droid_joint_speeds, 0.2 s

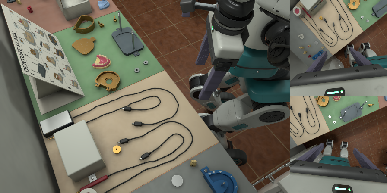R joints 126 14 -83 100 -52 98 -89, 305 -1 1041, 0 0 -100, 0 -100 0, 128. L joints 19 129 16 128 -42 88 -141, 271 304 1031, 10 0 -100, 1 -100 0, 99. Torso joints 240. Camera 387 670 1501, 5 -54 -84, -100 -6 -2

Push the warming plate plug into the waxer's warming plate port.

[0.00, 0.00, 0.00, 0.00, 0.00, 0.00, 0.00, 0.00, -0.28, -0.12, -0.31, 0.31, -0.70, -0.76, 0.18, 0.46, 0.001]
